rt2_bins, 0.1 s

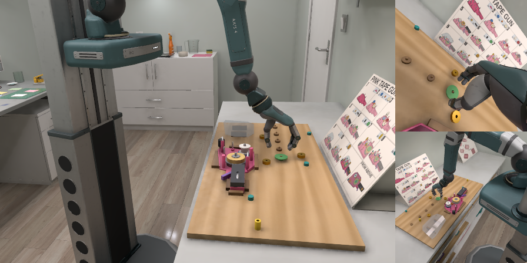R 582 138 68, -1 0 -100, 97 23 -1, 50, tips 15 15 124, 23 80 125, 6 79 125. Base. Camera 771 -843 493, -41 84 -36, 90 43 -3

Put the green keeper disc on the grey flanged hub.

0 129 128 127 128 128 128 129 127 126 128 128 128 128 128 129 128 128 128 128
